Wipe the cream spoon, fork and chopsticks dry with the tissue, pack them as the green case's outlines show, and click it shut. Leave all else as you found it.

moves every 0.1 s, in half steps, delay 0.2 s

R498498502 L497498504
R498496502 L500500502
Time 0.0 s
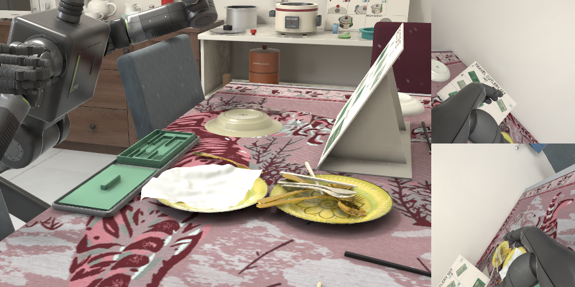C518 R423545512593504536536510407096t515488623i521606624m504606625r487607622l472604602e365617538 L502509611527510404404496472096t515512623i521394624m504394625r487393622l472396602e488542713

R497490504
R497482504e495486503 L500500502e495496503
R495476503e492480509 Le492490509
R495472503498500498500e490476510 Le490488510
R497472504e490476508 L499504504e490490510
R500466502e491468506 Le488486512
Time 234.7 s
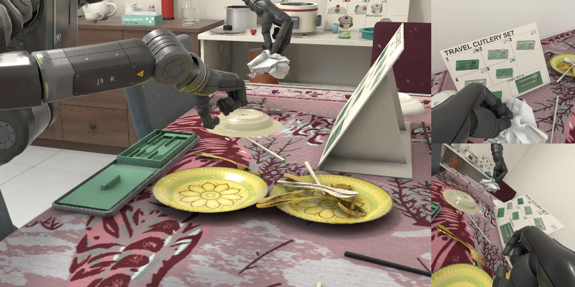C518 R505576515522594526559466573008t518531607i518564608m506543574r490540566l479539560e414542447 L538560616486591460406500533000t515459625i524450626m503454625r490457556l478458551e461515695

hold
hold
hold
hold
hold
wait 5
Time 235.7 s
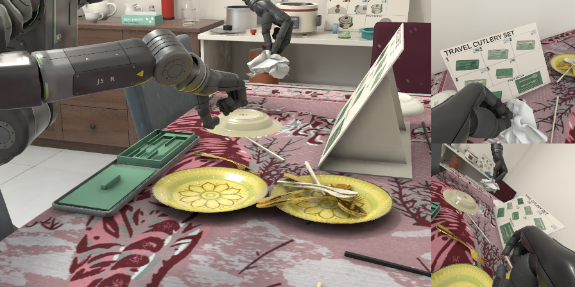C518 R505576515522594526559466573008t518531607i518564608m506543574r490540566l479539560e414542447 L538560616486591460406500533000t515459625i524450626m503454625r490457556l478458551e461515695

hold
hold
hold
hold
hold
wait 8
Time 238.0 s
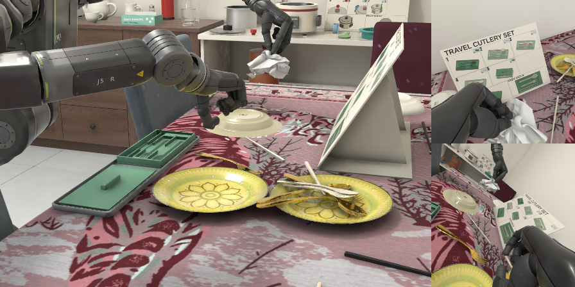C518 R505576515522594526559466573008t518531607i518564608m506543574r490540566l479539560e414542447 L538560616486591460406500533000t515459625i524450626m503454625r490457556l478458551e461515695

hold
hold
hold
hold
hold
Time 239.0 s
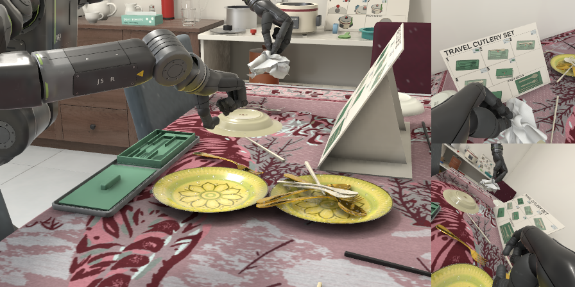C518 R505576515522594526559466573008t518531607i518564608m506543574r490540566l479539560e414542447 L538560616486591460406500533000t515459625i524450626m503454625r490457556l478458551e461515695

hold
hold
hold
hold
hold
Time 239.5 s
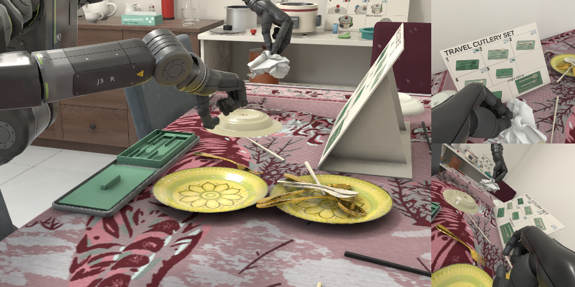C518 R505576515522594526559466573008t518531607i518564608m506543574r490540566l479539560e414542447 L538560616486591460406500533000t515459625i524450626m503454625r490457556l478458551e461515695

hold
hold
hold
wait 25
R514510537495510507500
R531520575492520513500
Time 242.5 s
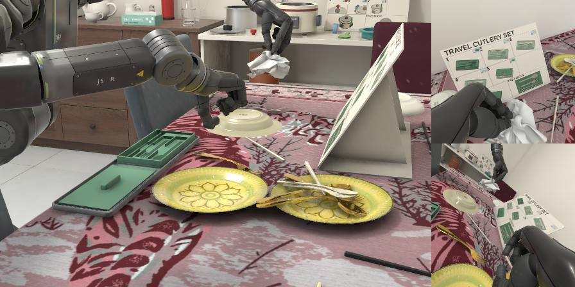C518 R505576515522594526559466573008t518531607i518564608m506543574r490540566l479539560e414542447 L538560616486591460406500533000t515459625i524450626m503454625r490457556l478458551e461515695

R542522595489526514500
R542522593487528514500
R540522593487528514500
R541522591487528514500
R541522591487526514500
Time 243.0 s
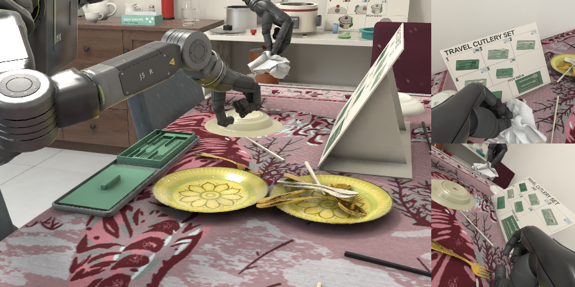C518 R515583536513598514577481561008t518531607i518564608m506543574r490540566l479539560e437557460 L538560616486591460406500533000t515459625i524450626m503454625r490457556l478458551e461515695

R541524591487526514500
R539530586487526514500
R536538582490524512500
R531548566493514507500
R523556551
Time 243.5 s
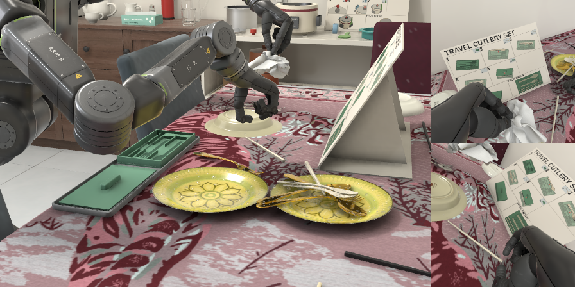C518 R526591558501600502591498542008t518531607i518564608m506543574r490540566l479539560e459565485 L538560616486591460406500533000t515459625i524450626m503454625r490457556l478458551e461515695

R515556531
R507554519
R503544509
R500536502
R498528498500500500500
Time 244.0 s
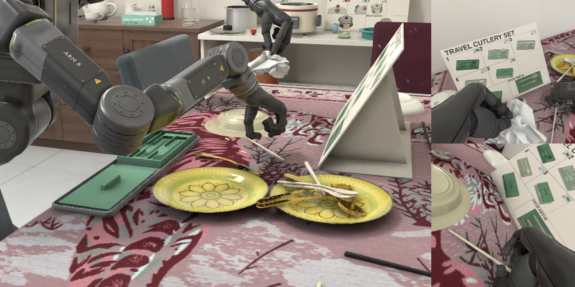C518 R530605567500600500591500540008t518531607i518564608m506543574r490540566l479539560e460570495 L538560616486591460406500533000t515459625i524450626m503454625r490457556l478458551e461515695

R498520500
R498516500
R498512500
hold
R498500498
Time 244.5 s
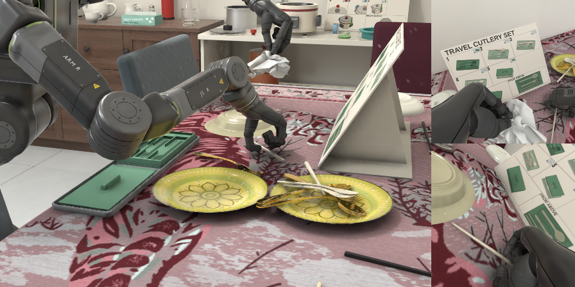C518 R530611567500600500591500540008t518531607i518564608m506543574r490540566l479539560e459572496 L538560616486591460406500533000t515459625i524450626m503454625r490457556l478458551e461515695

hold
hold
hold
hold
hold
R500496498
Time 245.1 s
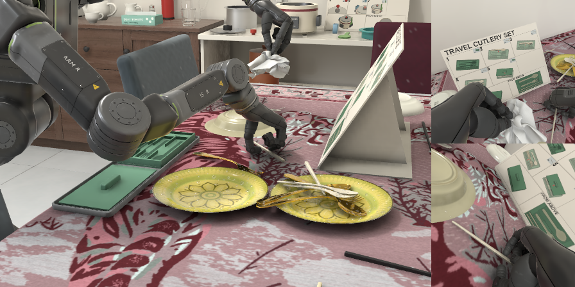C518 R530612567500600500591500540008t518531607i518564608m506543574r490540566l479539560e458573496 L538560616486591460406500533000t515459625i524450626m503454625r490457556l478458551e461515695

hold
hold
R498498498
hold
hold
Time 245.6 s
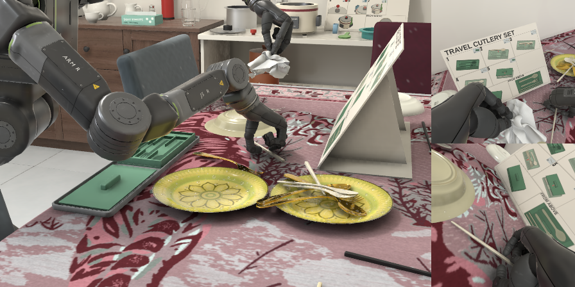C518 R530611567500600500591500540008t518531607i518564608m506543574r490540566l479539560e459572495 L538560616486591460406500533000t515459625i524450626m503454625r490457556l478458551e461515695

hold
hold
hold
hold
hold
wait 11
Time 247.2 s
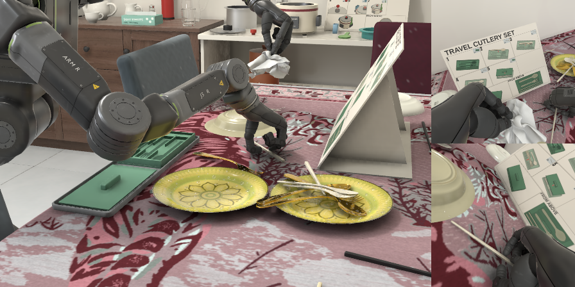C518 R530611567500600500591500540008t518531607i518564608m506543574r490540566l479539560e459572495 L538560616486591460406500533000t515459625i524450626m503454625r490457556l478458551e461515695

hold
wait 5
R496498499
R494498497
R492496497
R492494497
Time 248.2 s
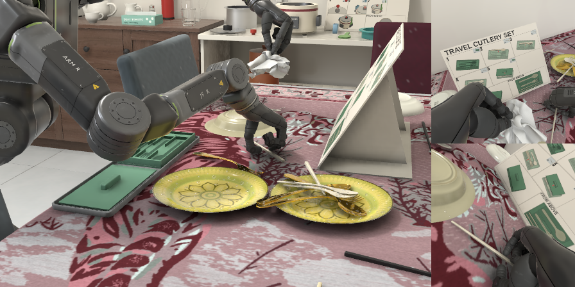C518 R530611567500600500591500540008t518531607i518564608m506543574r490540566l479539560e458572495 L538560616486591460406500533000t515459625i524450626m503454625r490457556l478458551e461515695

R492494497
R493494495
R493494495
R492494497
R492494497e501494492
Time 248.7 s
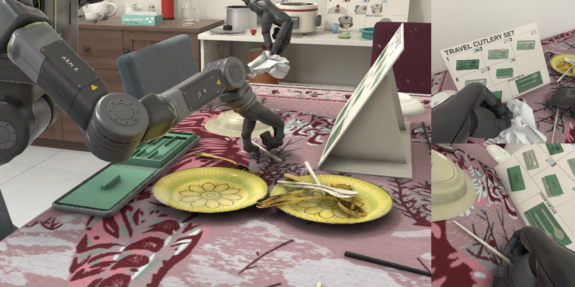C518 R528610566500600500591500540008t518531607i518564608m506543574r490540566l479539560e458572494 L538560616486591460406500533000t515459625i524450626m503454625r490457556l478458551e461515695

R492492497
R494484497
R494476497
R496468497
R496468497
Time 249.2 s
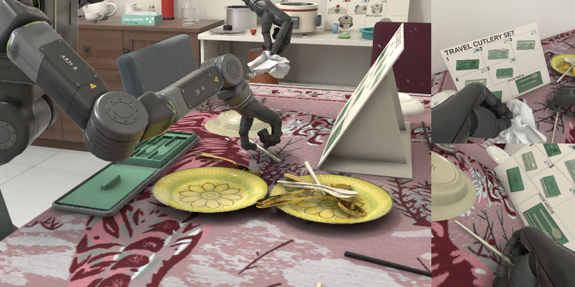C518 R527608565500600500591500540008t518531607i518564608m506543574r490540566l479539560e458571492 L538560616486591460406500533000t515459625i524450626m503454625r490457556l478458551e461515695

R496478499
hold
hold
hold
hold
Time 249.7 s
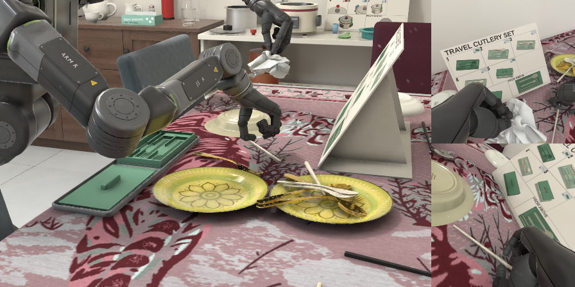C518 R526603565500600500591500540008t518531607i518564608m506543574r490540566l479539560e459570492 L538560616486591460406500533000t515459625i524450626m503454625r490457556l478458551e461515695

hold
hold
hold
hold
hold
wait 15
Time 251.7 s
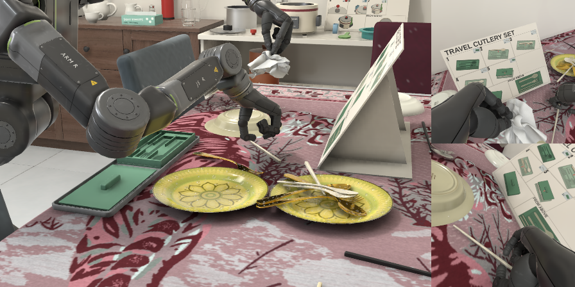C518 R526603565500600500591500540008t518531607i518564608m506543574r490540566l479539560e459570492 L538560616486591460406500533000t515459625i524450626m503454625r490457556l478458551e461515695

hold
hold
hold
hold
hold
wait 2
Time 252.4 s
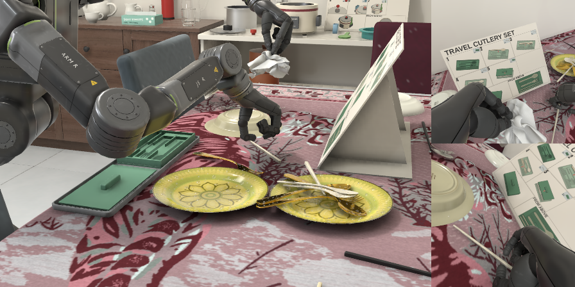C518 R526603565500600500591500540008t518531607i518564608m506543574r490540566l479539560e459570492 L538560616486591460406500533000t515459625i524450626m503454625r490457556l478458551e461515695

hold
hold
hold
hold
hold
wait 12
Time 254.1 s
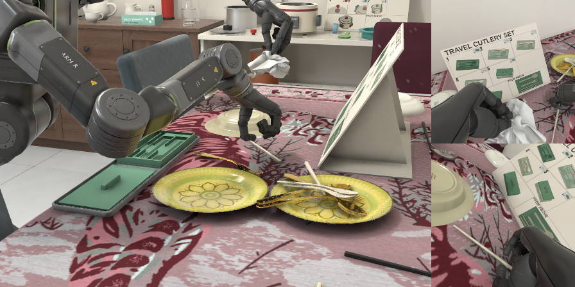C518 R526603565500600500591500540008t518531607i518564608m506543574r490540566l479539560e459570492 L538560616486591460406500533000t515459625i524450626m503454625r490457556l478458551e461515695

hold
hold
hold
hold
hold
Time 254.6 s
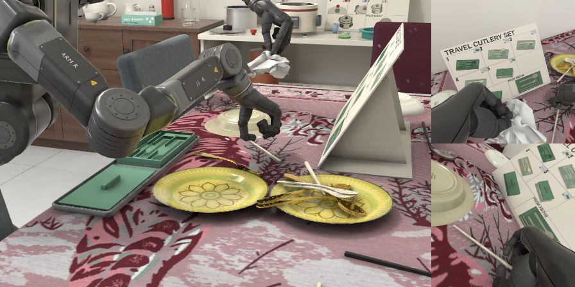C518 R526603565500600500591500540008t518531607i518564608m506543574r490540566l479539560e459570492 L538560616486591460406500533000t515459625i524450626m503454625r490457556l478458551e461515695

hold
hold
hold
hold
hold
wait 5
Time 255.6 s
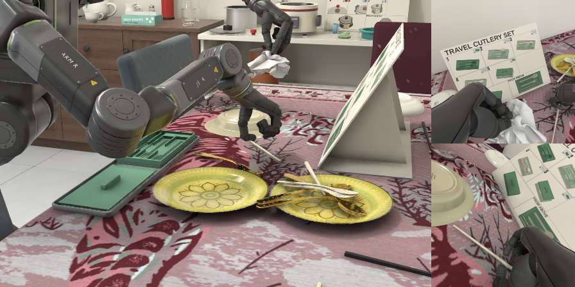C518 R526603565500600500591500540008t518531607i518564608m506543574r490540566l479539560e459570492 L538560616486591460406500533000t515459625i524450626m503454625r490457556l478458551e461515695

hold
hold
hold
hold
hold
hold
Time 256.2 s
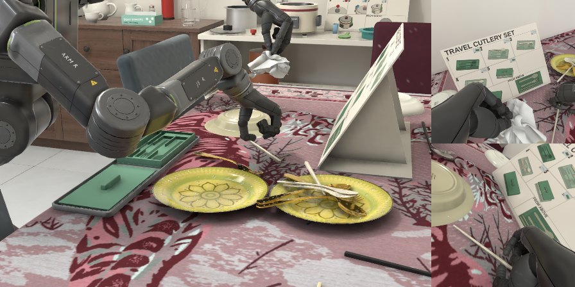C518 R526603565500600500591500540008t518531607i518564608m506543574r490540566l479539560e459570492 L538560616486591460406500533000t515459625i524450626m503454625r490457556l478458551e461515695

hold
hold
hold
hold
hold
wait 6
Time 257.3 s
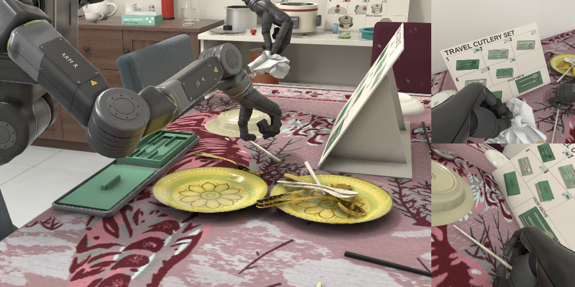C518 R526603565500600500591500540008t518531607i518564608m506543574r490540566l479539560e459570492 L538560616486591460406500533000t515459625i524450626m503454625r490457556l478458551e461515695

hold
hold
hold
hold
hold
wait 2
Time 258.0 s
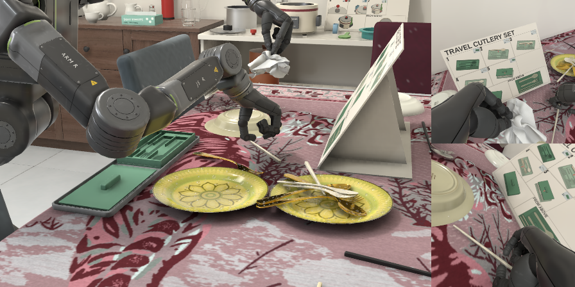C518 R526603565500600500591500540008t518531607i518564608m506543574r490540566l479539560e459570492 L538560616486591460406500533000t515459625i524450626m503454625r490457556l478458551e461515695

hold
hold
hold
hold
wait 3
R500504514500502500500
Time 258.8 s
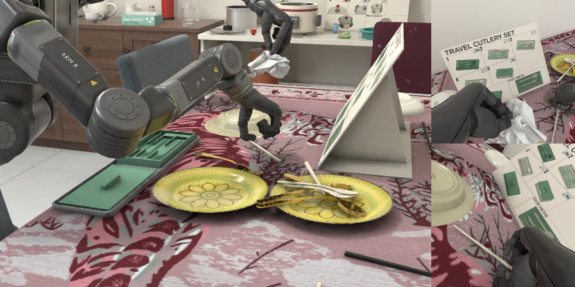C518 R526603565500600500591500540008t518531607i518564608m506543574r490540566l479539560e459570492 L538560616486591460406500533000t515459625i524450626m503454625r490457556l478458551e461515695

R499508530500504500500
R497512538500506500500
R498514536500506500500
R497516526
R495516515
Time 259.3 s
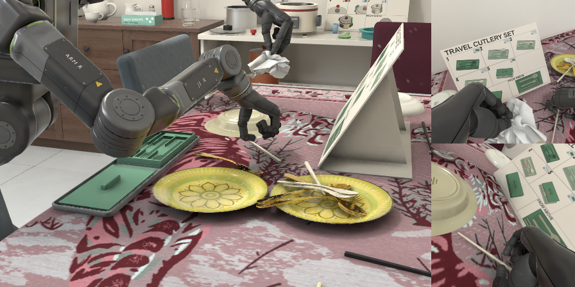C518 R527606572500600500593500537008t518531607i518564608m506543574r490540566l479539560e460572498 L538560616486591460406500533000t515459625i524450626m503454625r490457556l478458551e461515695

R497516506
R498514502
R498512500
R498510498
R498506498
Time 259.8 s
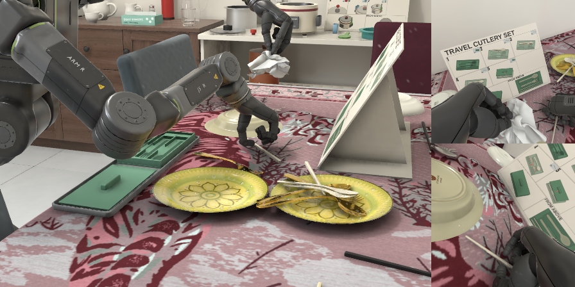C518 R526611574500600500593500537008t518531607i518564608m506543574r490540566l479539560e460574500 L538560616486591460406500533000t515459625i524450626m503454625r490457556l478458551e461515695

hold
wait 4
Rt500505499i501496500
hold
Rt500504500i501496500
Ri500496500
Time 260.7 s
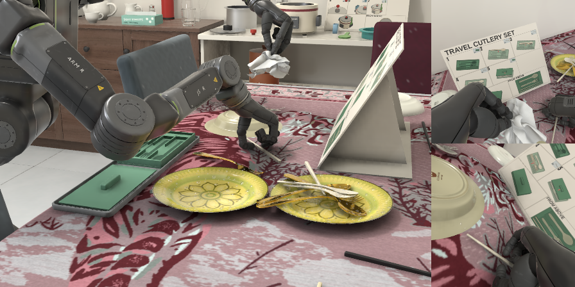C518 R526612574500600500593500537005t518533606i518562608m506543574r490540566l479539560e459574500 L538560616486591460406500533000t515459625i524450626m503454625r490457556l478458551e461515695

Ri500496500
Rt500501500i500496500
Rt500502500i500496500
Rt500503500i501496500
Rt500503500i501496500
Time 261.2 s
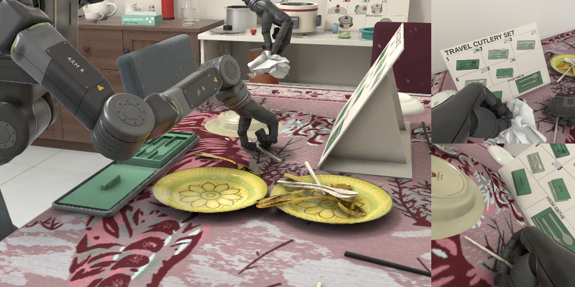C518 R526612574500600500593500537000t518536607i519556608m506543574r490540566l479539560e459574500 L538560616486591460406500533000t515459625i524450626m503454625r490457556l478458551e461515695

Rt500499500i500499500
Rt500501498i500497498m500500499r500500499l500500499
Rt500503497i500496497m500500497r500500497l500500497
Rl501500497
Ri501496498m500500497r500500497
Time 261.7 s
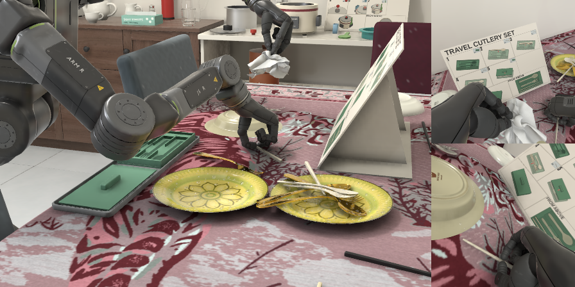C518 R526612574500600500593500537000t517537606i519554608m506543573r490540566l479539559e459574500 L538560616486591460406500533000t515459625i524450626m503454625r490457556l478458551e461515695

Rm500500497r500500497l501501498
Rm500500497l500500498
Rm500500497r500500497l500500498
Rm500500497r500500497l500500498
hold
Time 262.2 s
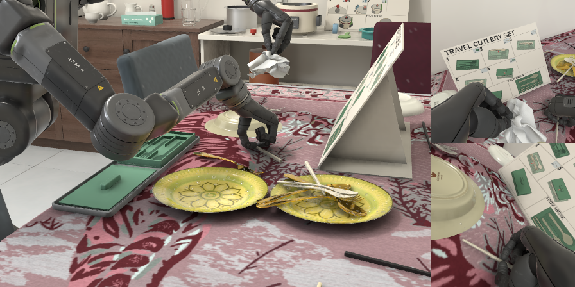C518 R526612574500600500593500537000t517537606i519553608m507543568r490540561l479539555e459574500 L538560616486591460406500533000t515459625i524450626m503454625r490457556l478458551e461515695

Rt501504499m500501498r500501498l500501499
R498492500
R498484500
R495478495m500500499r499501499l500501499
R490474490500500498500
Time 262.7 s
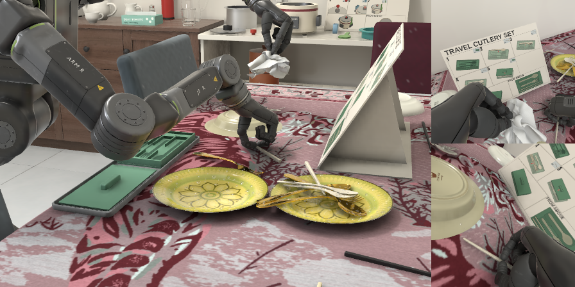C518 R526610574500600500593500537000t518537606i519553608m507544565r490541558l479540553e460574500 L538560616486591460406500533000t515459625i524450626m503454625r490457556l478458551e461515695

R478470484496498497500
R470466476494494497500
R463464471492492497500
R459466466492492499500e493482458
R456472462498494502500
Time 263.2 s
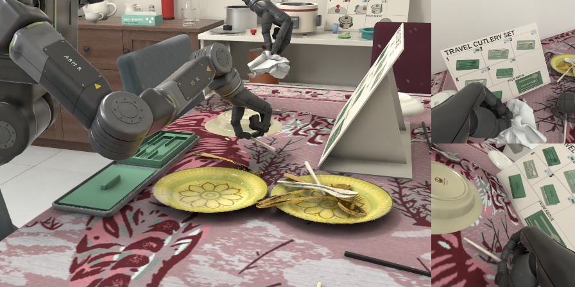C518 R521603570502600496592499540000t518537606i519553608m507544565r490542557l478541552e459572494 L538560616486591460406500533000t515459625i524450626m503454625r490457556l478458551e461515695

R453480455504494503500
R450486450508494503500
R450490448509496506500
R450492448509496506500
R452494449509496506500
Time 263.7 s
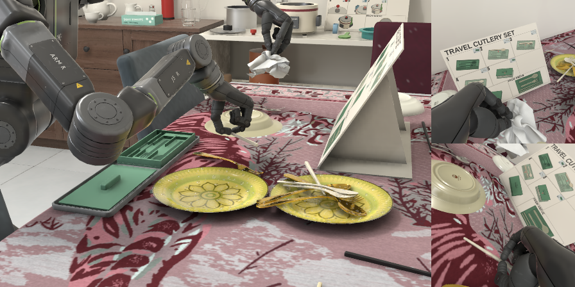C518 R508598558501600499590500544000t518537606i519553608m507544564r490542557l478541552e450569480 L538560616486591460406500533000t515459625i524450626m503454625r490457556l478458551e461515695

R450494448509496506500
R450494448509496506500
R450492448509496506500
R450492448509494506500
R450494448509494506500
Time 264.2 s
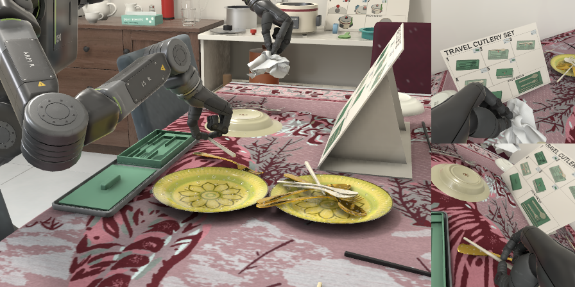C518 R496597545496600507588500547000t518537606i519553608m507544564r490542557l478541552e435564464 L538560616486591460406500533000t515459625i524450626m503454625r490457556l478458551e461515695

R448494448509496506500
R454498453507496505500
R464504465507496505500
R480514478506498503500
R490522490
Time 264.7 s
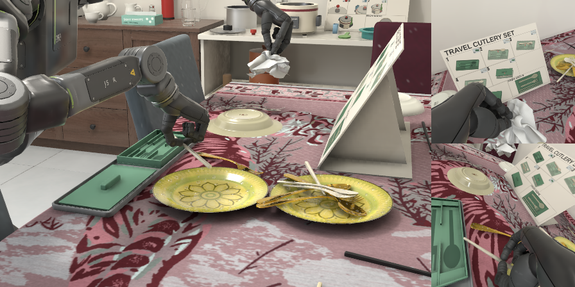C518 R484596533491599515586500551000t518537606i519553608m507544564r490542557l478541552e419551451 L538560616486591460406500533000t515459625i524450626m503454625r490457556l478458551e461515695

R496518497
hold
R498500502
hold
hold
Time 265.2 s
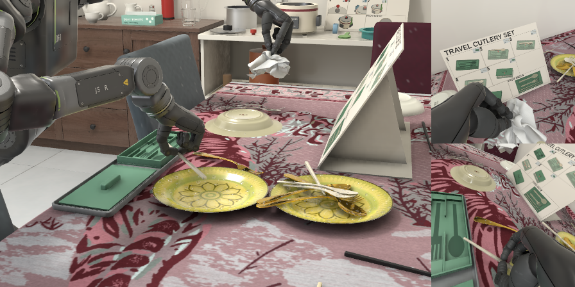C518 R482600532491598516586500551000t518537606i519553608m507544564r490542557l478541552e417551450 L538560616486591460406500533000t515459625i524450626m503454625r490457556l478458551e461515695

hold
hold
R500496502
hold
R500498502
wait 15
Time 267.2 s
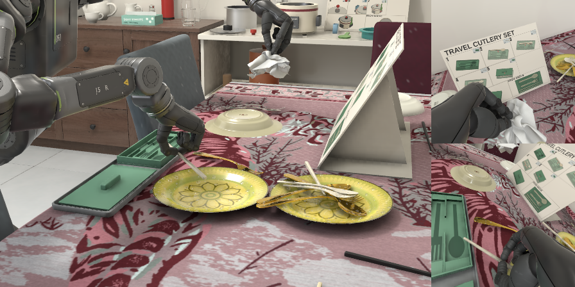C518 R483600532491598516586500551000t518537606i519553608m507544564r490542557l478541552e417551450 L538560616486591460406500533000t515459625i524450626m503454625r490457556l478458551e461515695

hold
hold
hold
hold
hold
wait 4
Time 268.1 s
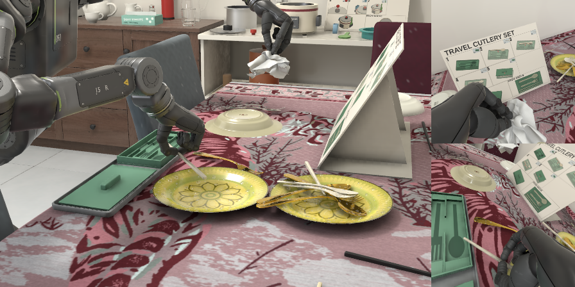C518 R483600532491598516586500551000t518537606i519553608m507544564r490542557l478541552e417551450 L538560616486591460406500533000t515459625i524450626m503454625r490457556l478458551e461515695

hold
hold
hold
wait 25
R496508499
R496516499502502502500
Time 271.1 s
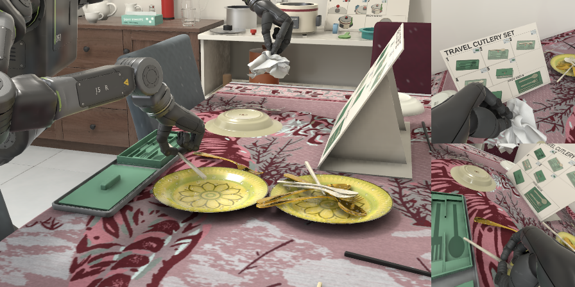C518 R483600532491598516586500551000t518537606i519553608m507544564r490542557l478541552e417551450 L538560616486591460406500533000t515459625i524450626m503454625r490457556l478458551e461515695

R496520499
R496516497
R496512497500502500500
R498508500
R498504502
